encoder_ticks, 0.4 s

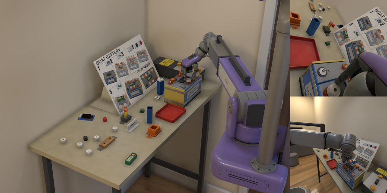R joints 57 89 177 37 -91 -92, 485 -476 136, 0 1 -100, 82 58 0, 4, tips 14 29 122, 16 64 123, 7 33 80, -8 29 72, -16 31 63. Torso joints 697. Base. Camera -219 1504 1245, 37 -78 -50, -90 -44 0
2702,3062,177,2471,1010,998,4,14,29,122,16,64,123,7,33,80,-8,29,72,-16,31,63,697,0,0,2048

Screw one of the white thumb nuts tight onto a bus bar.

2667,3060,76,2320,1377,1569,0,17,43,118,17,54,121,7,32,74,-8,28,66,-16,30,59,697,0,0,2048
